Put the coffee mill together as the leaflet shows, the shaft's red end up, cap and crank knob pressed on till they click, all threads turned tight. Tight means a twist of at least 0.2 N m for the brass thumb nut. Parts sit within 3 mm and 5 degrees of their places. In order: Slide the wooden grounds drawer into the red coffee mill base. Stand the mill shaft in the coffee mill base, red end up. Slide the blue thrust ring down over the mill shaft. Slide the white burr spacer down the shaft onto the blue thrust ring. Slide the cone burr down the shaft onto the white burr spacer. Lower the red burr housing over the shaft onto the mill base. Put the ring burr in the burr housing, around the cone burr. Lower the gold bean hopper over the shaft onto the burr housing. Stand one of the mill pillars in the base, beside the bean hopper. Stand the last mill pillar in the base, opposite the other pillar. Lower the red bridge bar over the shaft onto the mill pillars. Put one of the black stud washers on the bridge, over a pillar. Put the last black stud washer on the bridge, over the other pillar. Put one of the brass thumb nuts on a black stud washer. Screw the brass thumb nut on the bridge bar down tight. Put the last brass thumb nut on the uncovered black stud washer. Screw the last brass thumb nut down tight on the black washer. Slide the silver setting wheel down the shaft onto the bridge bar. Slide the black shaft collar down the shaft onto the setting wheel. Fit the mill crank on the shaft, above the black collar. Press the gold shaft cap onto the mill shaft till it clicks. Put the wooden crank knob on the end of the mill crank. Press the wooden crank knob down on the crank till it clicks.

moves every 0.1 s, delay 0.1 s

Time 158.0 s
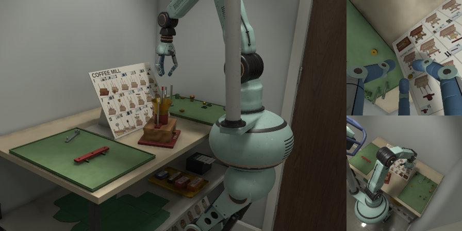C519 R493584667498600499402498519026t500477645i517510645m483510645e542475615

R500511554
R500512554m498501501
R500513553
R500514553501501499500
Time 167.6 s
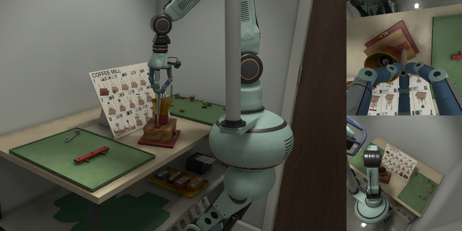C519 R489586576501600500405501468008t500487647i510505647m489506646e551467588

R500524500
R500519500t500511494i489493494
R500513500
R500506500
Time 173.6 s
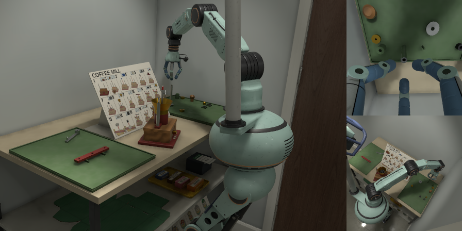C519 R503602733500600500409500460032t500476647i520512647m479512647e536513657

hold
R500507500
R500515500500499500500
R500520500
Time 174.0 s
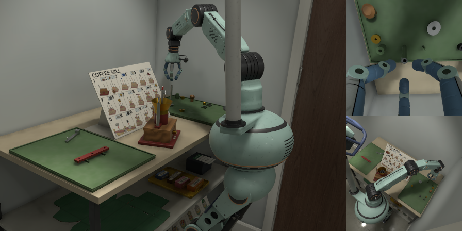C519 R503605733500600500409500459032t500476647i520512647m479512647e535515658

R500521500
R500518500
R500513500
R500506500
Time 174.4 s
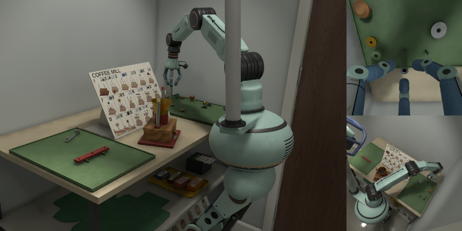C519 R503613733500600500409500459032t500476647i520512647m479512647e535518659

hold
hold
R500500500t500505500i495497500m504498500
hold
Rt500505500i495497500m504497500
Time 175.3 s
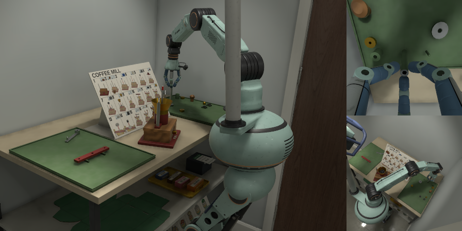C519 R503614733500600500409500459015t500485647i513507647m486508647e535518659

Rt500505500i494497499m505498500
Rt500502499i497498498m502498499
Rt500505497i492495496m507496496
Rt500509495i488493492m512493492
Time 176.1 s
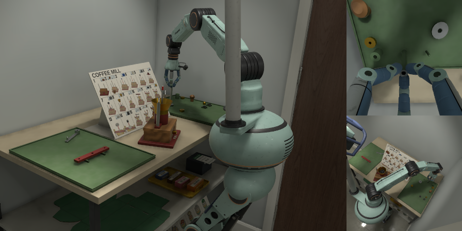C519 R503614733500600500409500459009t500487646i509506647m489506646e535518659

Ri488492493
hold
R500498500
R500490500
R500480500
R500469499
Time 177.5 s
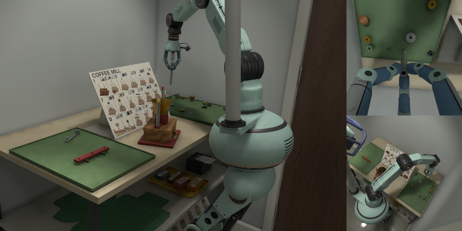C519 R502583710499600501417500444009t500487646i510506647m489506646e539487635

R497482448499487499500
R497483449499487499500
R497483449499487500500
R497484448499487500500
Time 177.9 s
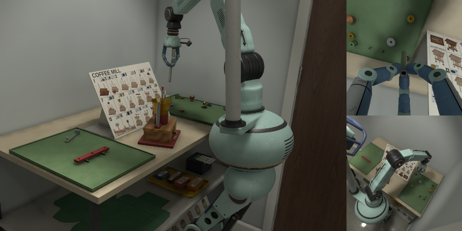C519 R501575687499600501430500428009t500487646i510506647m489506646e544476618

R497485448499487499500
R497486448498487499500t500510495i488491493m510494495
R496486448498487500500
R496486448499488500500
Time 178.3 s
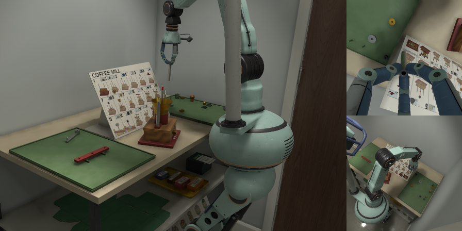C519 R499568661500600500448500415009t500487646i510505647m489506646e552469602

R497486447499487500500
R497488447499487500500
R497488447499487500500
R496489447499487500500
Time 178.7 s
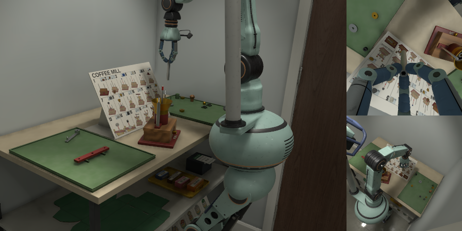C519 R498563641499600501463501407009t500487646i510505647m489506646e562465590

R496491447499488500500
R497493448499491499500
R497496451498493499500
R497501460498495500500
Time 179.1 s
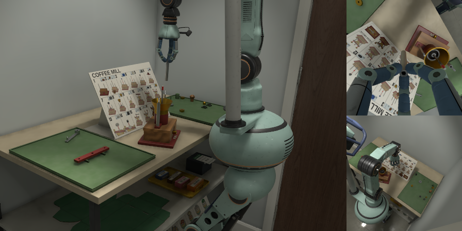C519 R497559618500600501478501402009t500487646i510505647m489506646e572465587

R497507469
R498511482
R499513493
R499508499
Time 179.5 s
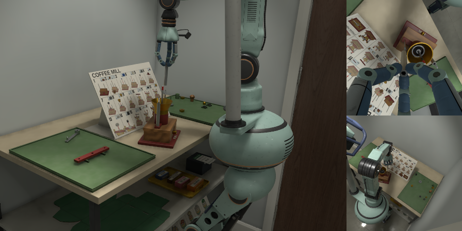C519 R496563606500600500481500402009t500487646i510505647m489506646e572465588

Ri489490492m511494494
hold
hold
R500502499500500499500
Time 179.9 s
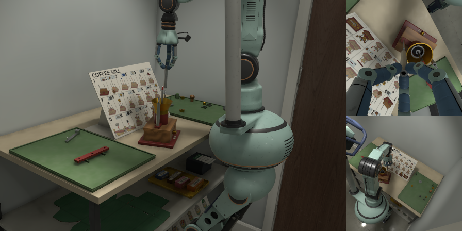C519 R496564606500600499481499402009t500487646i510505647m489506646e572465588

R500505499
R499506500500500499500
R500505501
R500504500
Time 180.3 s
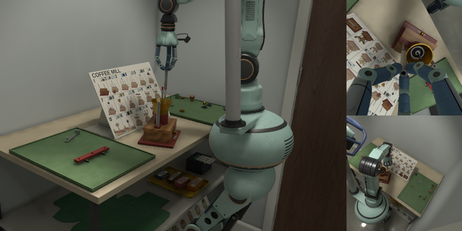C519 R496566606501600499481500402009t500487646i510505647m489506646e570465588

R500503500
R500502500
hold
hold
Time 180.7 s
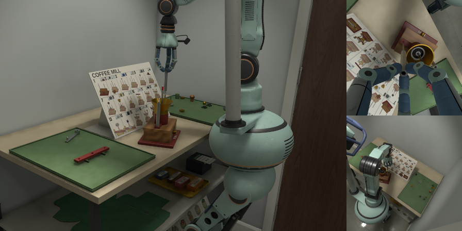C519 R496567606501600499481500402009t500487646i510505647m489506646e569465588

hold
R500507500
R500515500
R500521500
R500524500
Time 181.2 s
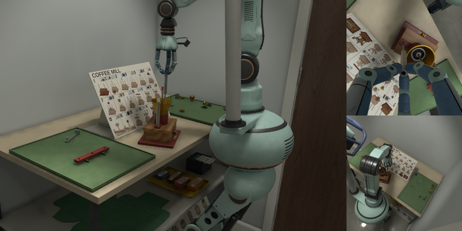C519 R496573606502600499481500402009t500487646i510505647m489506646e566465589

R500526500
R500526500500500500500
R500526500
R500525500
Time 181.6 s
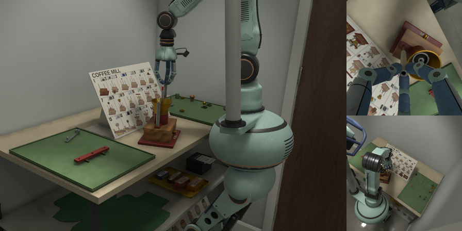C519 R496585606502600499481500402009t500487646i510505647m489506646e558466591

R500525500
R500524500
R500518500i488491492m510493495
R501512500
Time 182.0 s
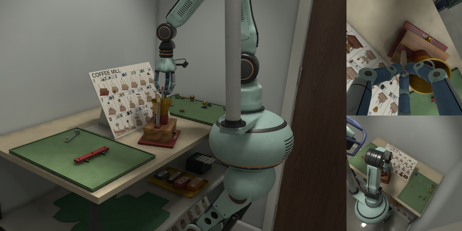C519 R495594606502600499481500402009t500487646i510505647m489506646e550468594

R501507500
R500502500
hold
hold
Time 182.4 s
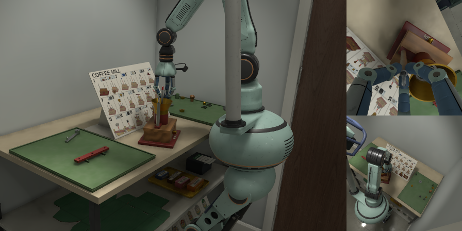C519 R496597606502600499481500402009t500487646i510505647m489506647e549468594

hold
Rt500508496i491493494m508495495
Rt500503499i497498499m503498499
Rt500499500i501501500m499501500
Rt500497500i503501500m497502500
Rt500495500i504502500m496502500
Rt500493500i507504500m494503500
Rt500496500m496502500
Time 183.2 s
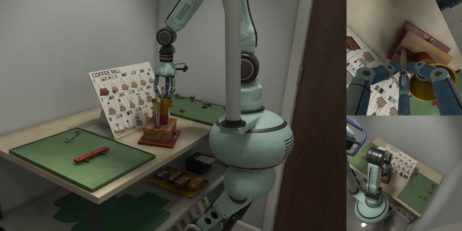C519 R496597606502600499481500402017t500483647i513507647m485508647e549468594

Ri503503500m498502500
R500499500
R500493500
R500486500
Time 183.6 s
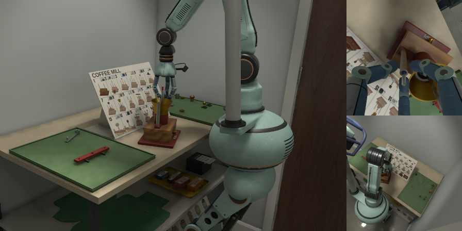C519 R496596606502600499481500402025t500480647i517510647m482510647e550468594

R500480500
R500477500
R500481499
R500487499
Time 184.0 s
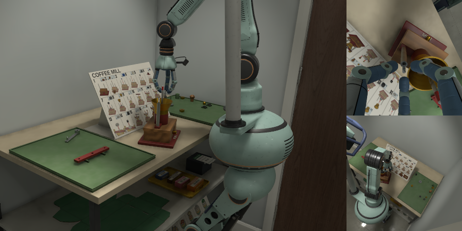C519 R496588606501600500481500402025t500480647i517510647m482510647e557466592

R500493500
hold
hold
R499493496t500495500i505502500m495503500
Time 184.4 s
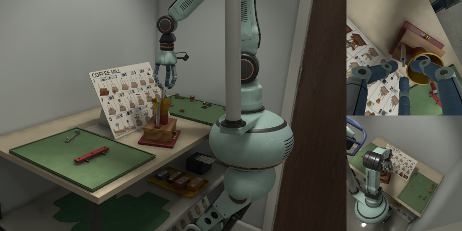C519 R496585606502600499481500402025t500480647i517510647m482510647e558466591

R497484489500502500500t500491500i508504500m492504500
R494478479500507500500m493504500
R490476470500511500500
R488480467499514500500
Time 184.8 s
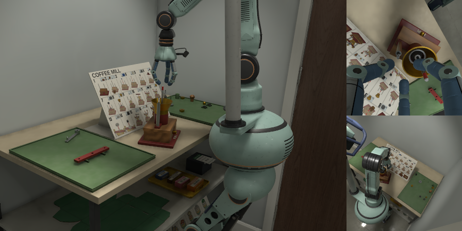C519 R494578600502600500474500403040t500471647i524514647m476514647e563465590

R486485468499517500500
R485490470499519500500i500500499
R484494470499519500500
R483497471500518500500
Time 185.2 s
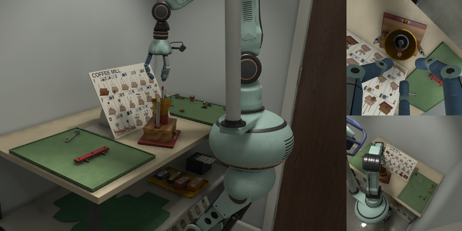C519 R488571585501600499450500414042t500471647i525514647m475514647e561466590

R482499471500518500500
R481502471499518501500
R481504472499518501500
R480506473499518500500
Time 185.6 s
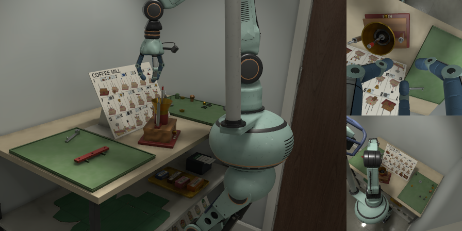C519 R479571573501600499428500431042t500471647i525514646m475514647e552467588

R479508474499519500500
R479510475500519501500
R479512476500518501500
R479514477500518501500
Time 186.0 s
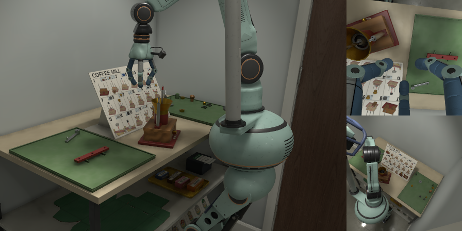C519 R470575561500600499411500454042t500471647i525514646m475514647e540470583

R478515479500518501500
R479516480499518501500
R479518480499518500500
R479519481500518500500
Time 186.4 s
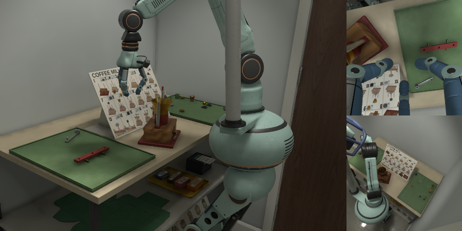C519 R461582552500600499402500481042t500471647i525514646m475514647e528476578

R478520482500518501500
R479520484500518501500
R480522485500518501500
R479523485500519501500
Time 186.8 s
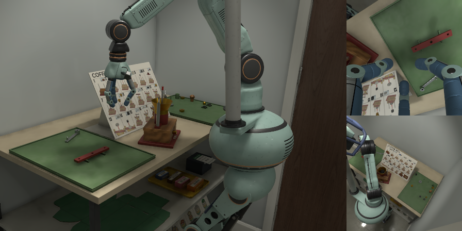C519 R451591544500600500400500509042t500471647i525514646m475514647e517483572

R480524486500519500500
R480525488499518500500
R480526489499518501500
R479530489500518501500
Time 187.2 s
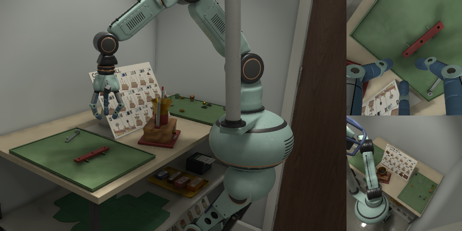C519 R442601538500600499407500536042t500471647i525514646m475514647e507493567

R478534489500516501500
R480535491500512501500
R484532494500507501500
R490526497
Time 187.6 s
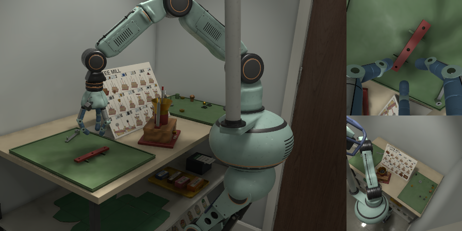C519 R433616534500600500417500556042t500471647i525514646m475514647e497506562

R495518499
R498508500
R499502500500500500500
hold
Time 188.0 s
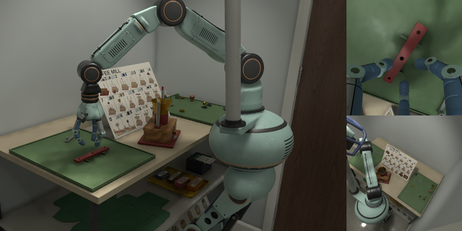C519 R431622533499600500418500557042t500471647i525514646m475514647e495510561

hold
R501507499
R501514499
R500519500
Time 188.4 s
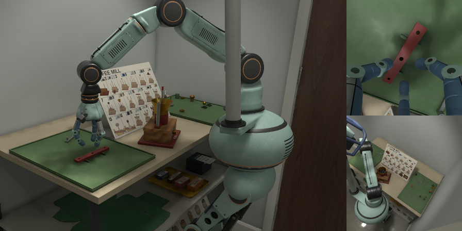C519 R431625533500600500418500557042t500471647i525514646m475514647e494511561

R500521500
R500518500
R500513500
R500506500
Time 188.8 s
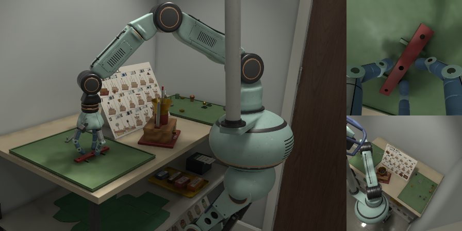C519 R431633533500600500418500557042t500471647i525514646m475514647e492516560

hold
hold
Rt500505500i496498500m505497500
hold
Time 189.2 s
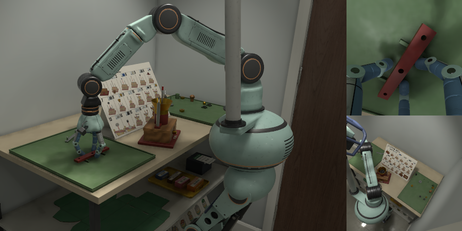C519 R431633533500600500418500557041t500472647i524514646m475514647e492516560

Rt500505500
Rt500505500i496498500m505497500
Rt500505500i496498500m501500500
Rt500500499i496497500
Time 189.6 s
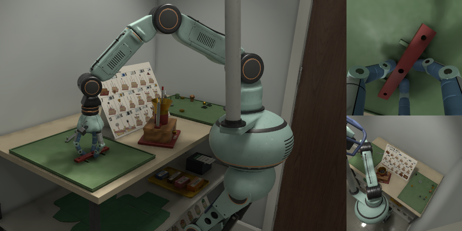C519 R431633533500600500418500557031t500477647i520512647m480512647e492516560

Ri496497500
Rt500500499i496496499
Rt500503499i498498499m503498499
Rt500507498i496496497m507495497
Rt500508498i495496497m508495497
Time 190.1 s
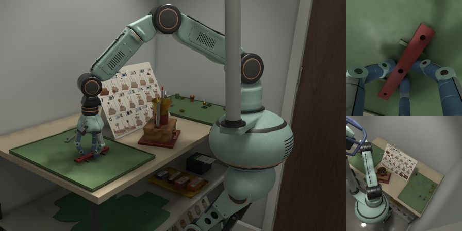C519 R431633533499600500418500557029t500476647i517511647m481512647e492516560

Rm505496498
Rt500506498m502496499
Ri498495499
hold
R500499500
R501492501m501495499
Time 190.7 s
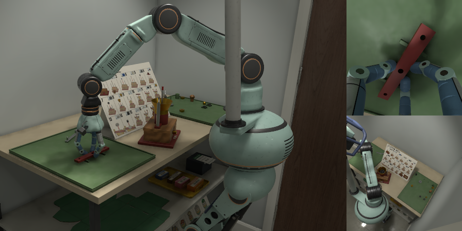C519 R431633533500600500418500557025t500477647i515511646m484511646e492516560

R503484503
R510475510500499500500i499494498
R517469517500498500500
R523466522500496500500
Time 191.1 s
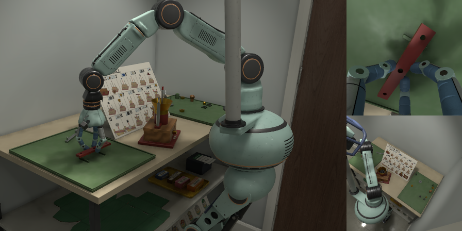C519 R434625536499600500417499556025t500476647i515510646m484510646e497506564

R527466526500494500500i500495499m500495499
R528467528500493499500
R528467528500493499500
R529467529500493499500
